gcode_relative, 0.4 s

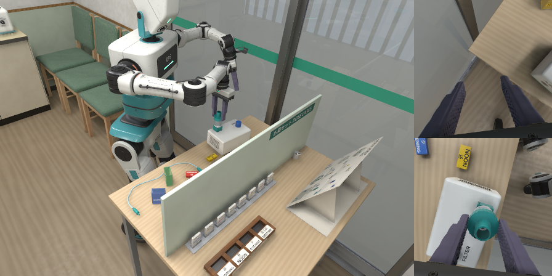R 387 61 180, 0 0 -100, -91 41 0, 48. L 406 343 220, 28 8 -96, 28 -96 0, 59. Base. Camera 668 -1104 972, -22 76 -62, 95 31 5

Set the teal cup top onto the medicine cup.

T1 G91 G1 X0.5 Y0.0 Z-7.3 A0.0 B0.0 C0.0 S41.2
